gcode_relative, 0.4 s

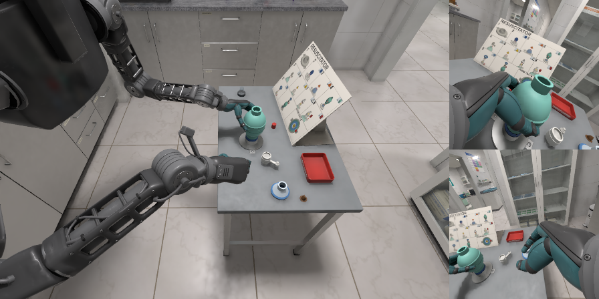R 551 -89 250, 1 70 -72, 100 -2 0, 10, tips 15 29 125, 15 64 125, 7 44 74, -10 40 66. L 575 215 114, 69 -47 -55, -57 -82 0, 83, tips 18 2 125, 22 -97 126, 5 -96 125, -13 -92 122. Base. Camera 587 -448 748, -12 61 -78, 98 20 0

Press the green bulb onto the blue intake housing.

T2 G91 G1 X-0.3 Y-0.1 Z9.9 A0.0 B0.0 C0.0 S67.5
T2 M100 (ring) 0.3 1.0 -0.4
